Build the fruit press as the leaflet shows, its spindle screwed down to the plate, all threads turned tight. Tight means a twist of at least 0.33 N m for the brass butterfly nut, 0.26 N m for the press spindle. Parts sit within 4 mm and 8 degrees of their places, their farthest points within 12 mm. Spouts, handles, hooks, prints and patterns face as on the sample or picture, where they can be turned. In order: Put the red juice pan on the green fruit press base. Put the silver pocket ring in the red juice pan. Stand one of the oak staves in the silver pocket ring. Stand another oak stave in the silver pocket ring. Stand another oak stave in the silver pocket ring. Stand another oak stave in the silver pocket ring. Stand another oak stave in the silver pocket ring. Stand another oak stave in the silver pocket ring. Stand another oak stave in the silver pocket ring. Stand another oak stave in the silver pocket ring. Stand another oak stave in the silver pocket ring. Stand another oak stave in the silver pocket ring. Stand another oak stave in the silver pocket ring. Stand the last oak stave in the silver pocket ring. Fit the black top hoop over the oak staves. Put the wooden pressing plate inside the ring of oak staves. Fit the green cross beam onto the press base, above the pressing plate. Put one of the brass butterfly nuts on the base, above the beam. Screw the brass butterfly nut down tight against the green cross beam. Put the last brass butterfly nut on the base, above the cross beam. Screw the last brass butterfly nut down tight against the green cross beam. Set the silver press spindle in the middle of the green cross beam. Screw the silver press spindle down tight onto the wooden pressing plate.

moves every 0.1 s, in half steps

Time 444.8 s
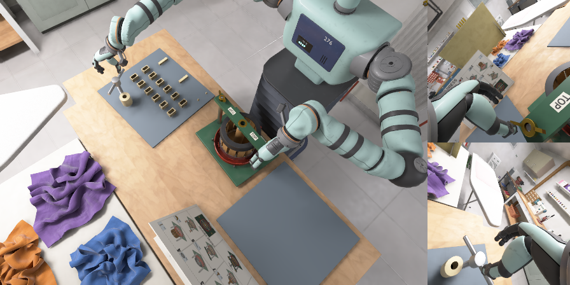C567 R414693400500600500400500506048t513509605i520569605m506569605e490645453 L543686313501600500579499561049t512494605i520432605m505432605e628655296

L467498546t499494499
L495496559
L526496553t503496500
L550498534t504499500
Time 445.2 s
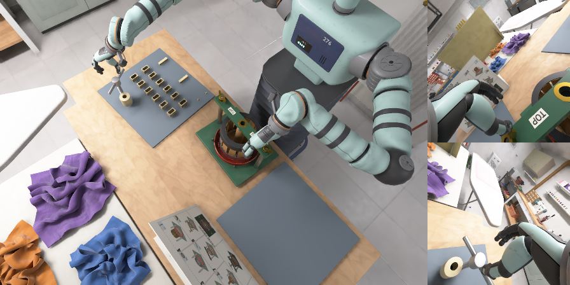C567 R413694401500600500400500506048t513509605i520569605m506569605e490645454 L540686323500600500579500561041t510485604i520432605m505432605e622653297

L559498503t504502501
L553498474t502504501
L531500452t500505501e546514495
L501500441t498505500
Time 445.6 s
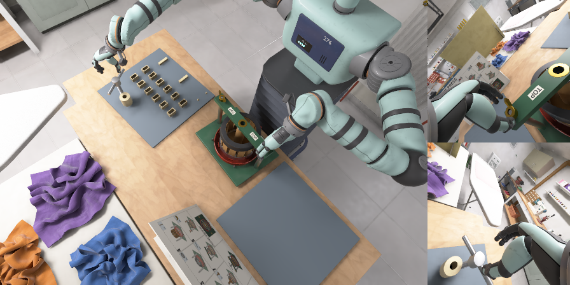C567 R414693401500600500400500506048t513509605i520569605m506569605e490645454 L550686320500600500579500561042t517487605i520432605m505432605e633653296

L472500453t496504500
L451498473t496500500
L446498506t496497500
L456498535t498495500
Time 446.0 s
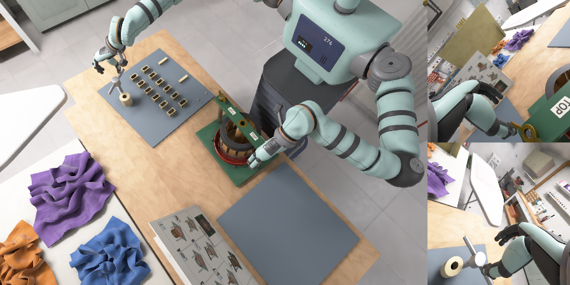C567 R414693400500600500400500506048t513509605i520569605m506569605e490645453 L541686314501600500579499561049t511494604i520432605m505432605e627656297

L482498554t501494500
L511496559t503494500
L539496544t504497500
L557498520t504500500
